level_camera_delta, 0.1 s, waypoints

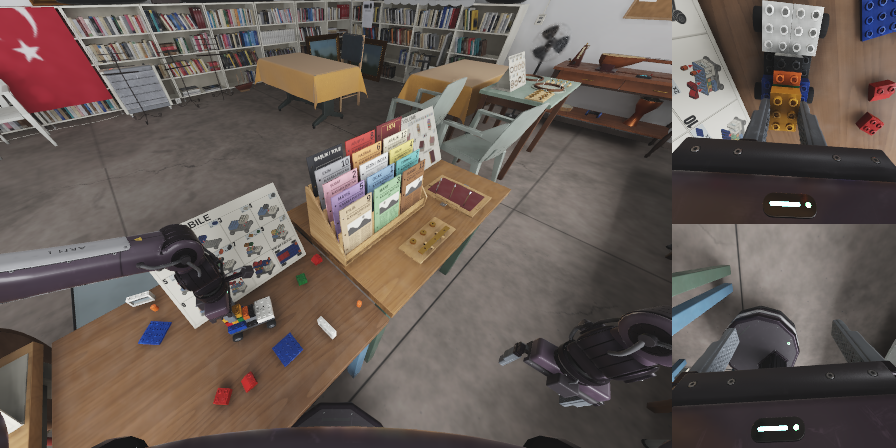R 449 613 102, 0 100 -1, 77 0 -63, 110. L -294 621 260, 0 100 0, 38 0 -92, 30. Base. Head 0 46. Camera 717, 0 72 70, 100 0 0

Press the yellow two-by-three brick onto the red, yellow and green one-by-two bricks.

R501500500501500500500 L500507499499500501471 B500500500 E501501
